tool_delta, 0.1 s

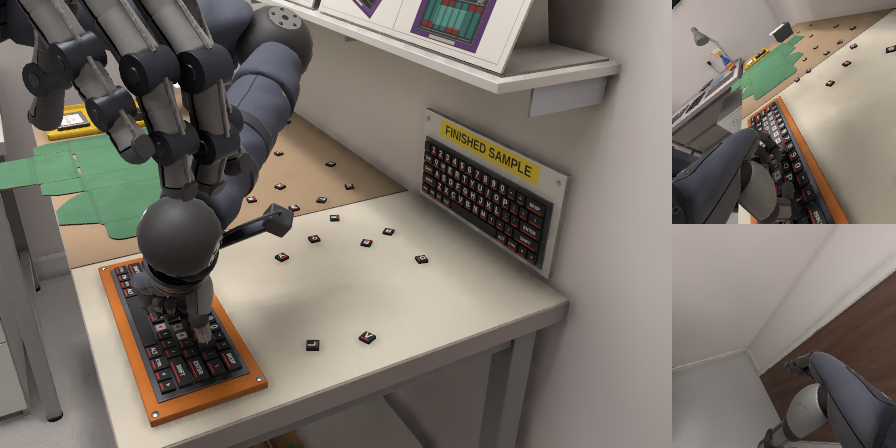R -98 99 277, 0 100 0, 85 0 -52, 96, tips 15 -12 123, 21 106 124, 4 106 125, -13 107 122, -28 104 102. L -166 463 594, 5 100 5, 47 2 -88, 19, tips 17 -23 107, 17 -70 108, 6 -44 73, -10 -39 63, -22 -40 56. Base. Camera 485, 0 47 88, 100 0 0

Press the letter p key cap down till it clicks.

R501499500500500500500 L499488501504486501497t500497499i500501500m500500501r500500502l501501502 B500500500
